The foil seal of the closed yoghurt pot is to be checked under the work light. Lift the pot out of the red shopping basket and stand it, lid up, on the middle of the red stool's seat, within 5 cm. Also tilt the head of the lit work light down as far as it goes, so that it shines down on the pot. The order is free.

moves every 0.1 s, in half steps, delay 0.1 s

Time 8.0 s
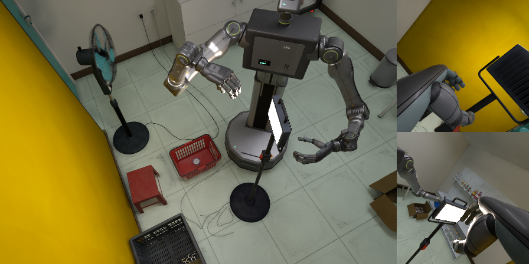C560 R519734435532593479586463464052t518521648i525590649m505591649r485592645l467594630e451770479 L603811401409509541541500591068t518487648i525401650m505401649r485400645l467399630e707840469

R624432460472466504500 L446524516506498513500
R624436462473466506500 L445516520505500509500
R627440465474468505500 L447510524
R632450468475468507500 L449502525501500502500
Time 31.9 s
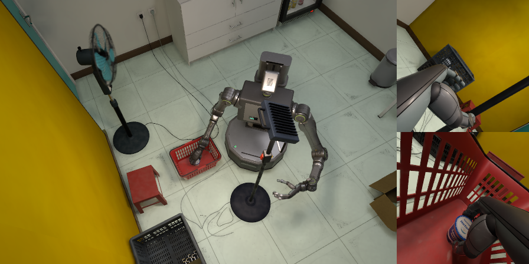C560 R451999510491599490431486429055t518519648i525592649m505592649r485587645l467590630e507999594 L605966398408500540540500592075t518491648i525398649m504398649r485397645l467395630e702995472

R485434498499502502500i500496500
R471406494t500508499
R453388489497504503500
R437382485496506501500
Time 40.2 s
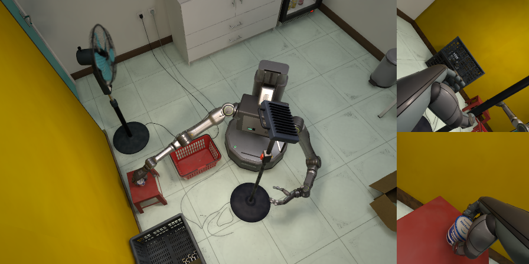C560 R339999437486599492412484456058t517517648i525593649m505593649r485587645l467590630e436978507 L604999398408500540540500592075t518491648i525398649m504398649r485397645l467395630e703999472

R502488501t500494500i500506500m500508500r500508500l500508500
R502472501t500491500i500509500m500510500r500514500l500514500
R501452502t501490500i500511500m500511500r500516500l500516499
R501430504t501489500i500511500m500510500r500515500l501514498
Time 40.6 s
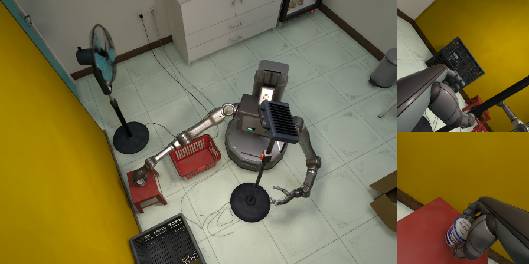C560 R339999437486599492412484456073t517510648i525601649m505601649r485598645l466602630e435978507 L604999398408500540540500592075t518491648i525398649m504398649r485397645l467395630e703999472

R504418505t500489500i500511500m500510500r500513500l501510497
R515414510t500489500i500511500m500511500r500512500l500508496
R528416517
R544422529
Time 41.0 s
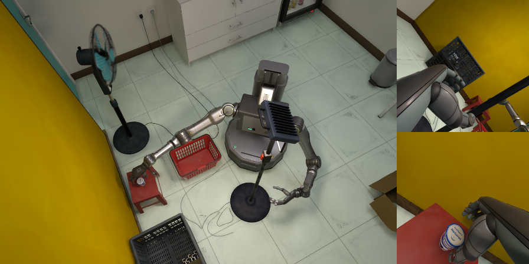C560 R340999438485599492412483456101t518497648i525615649m504615649r485616645l467614627e433977512 L604999398408500540540500592075t518491648i525398649m504398649r485397645l467395630e703999472

R557434538
R567442543
R577444549
R584442553
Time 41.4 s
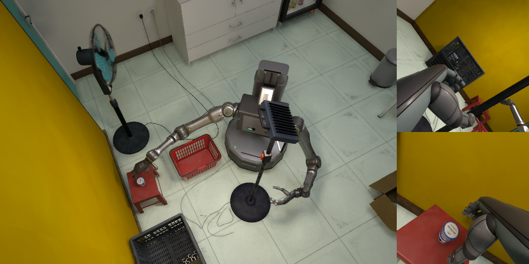C560 R348999444485598492412483456105t518494648i525617649m504617649r485618645l467613627e430982525 L604999398408500540540500592075t518491648i525398649m504398649r485397645l467395630e703999472

R579446550
R566456541
R543470527
hold
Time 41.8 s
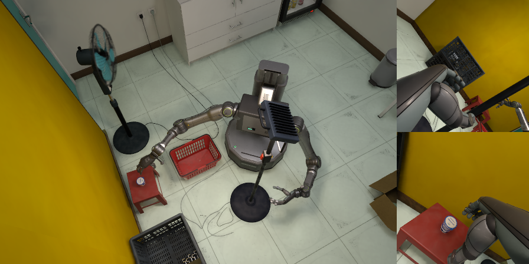C560 R360999451484598492412482456105t518494648i525617649m504617649r485618645l467613627e426983540 L605999398408500540540500592075t518491648i525398649m504398649r485397645l467395630e703999472

hold
hold
hold
hold
hold
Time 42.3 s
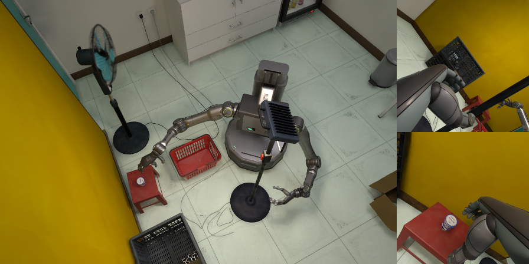C560 R362999452486599492412484456105t518494648i525617649m504617649r485618645l467613627e426982542 L604999398408500540540500592075t518491648i525398649m504398649r485397645l467395630e703999472

hold
R501494502
hold
hold
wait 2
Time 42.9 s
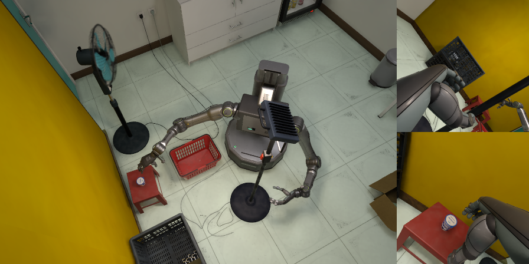C560 R362999453486599492412484456105t518494648i525617649m504617649r485618645l467613627e426982542 L604999398408500540540500592075t518491648i525398649m504398649r485397645l467395630e703999472

hold
hold
hold
hold
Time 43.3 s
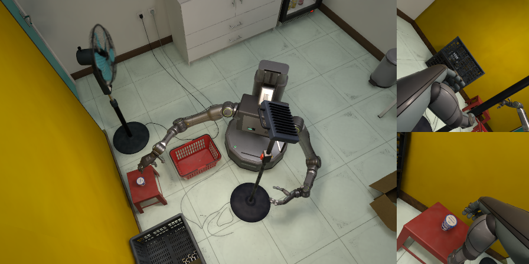C560 R362999453486599492412484456105t518494648i525617649m504617649r485618645l467613627e426982542 L604999398408500540540500592075t518491648i525398649m504398649r485397645l467395630e703999472

hold
hold
hold
hold
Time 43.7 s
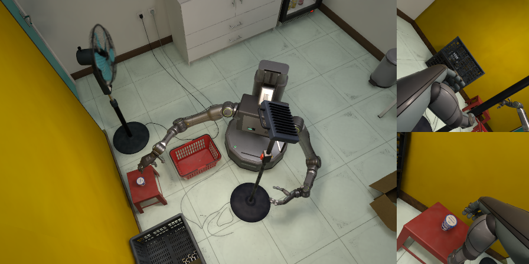C560 R362999453486599492412484456105t518494648i525617649m504617649r485618645l467613627e426982542 L604999398408500540540500592075t518491648i525398649m504398649r485397645l467395630e703999472

done
